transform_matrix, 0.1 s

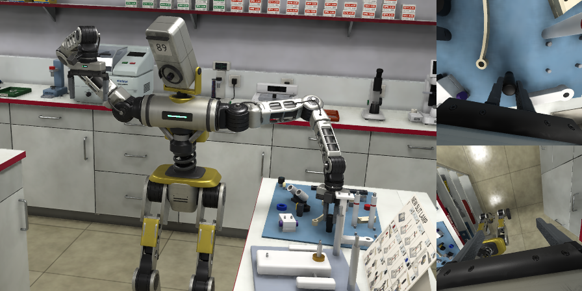R 301 -269 483, 0 0 -100, 0 -100 0, 110. L 154 599 59, 0 0 -100, 43 90 0, 26. Base. Camera 2003 468 846, -95 -15 -28, -17 98 4
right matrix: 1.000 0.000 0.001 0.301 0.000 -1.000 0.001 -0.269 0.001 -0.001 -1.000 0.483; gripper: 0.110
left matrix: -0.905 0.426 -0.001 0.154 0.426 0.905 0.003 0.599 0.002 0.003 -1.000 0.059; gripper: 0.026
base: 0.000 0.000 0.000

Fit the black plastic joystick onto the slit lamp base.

left matrix: -0.905 0.426 -0.001 0.154 0.426 0.905 0.004 0.599 0.003 0.003 -1.000 0.062; gripper: 0.001
